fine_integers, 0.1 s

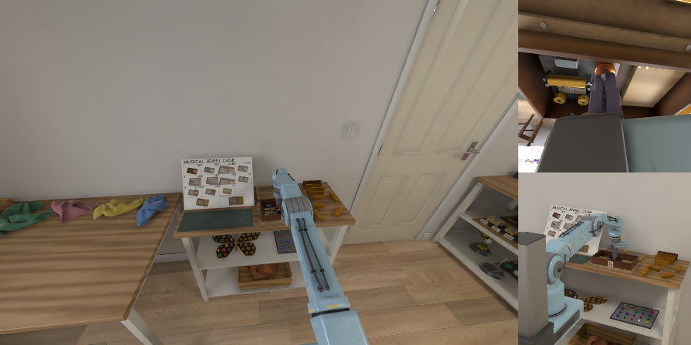R 794 -13 851, 5 0 -100, 34 -94 2, 3. Base. Camera 30 176 1535, 85 -8 -52, -10 -100 0
79351,-1302,85095,30858,5450,799,274,0,0,0

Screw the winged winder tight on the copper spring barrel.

79243,-1186,84996,30987,4560,797,0,0,8,4
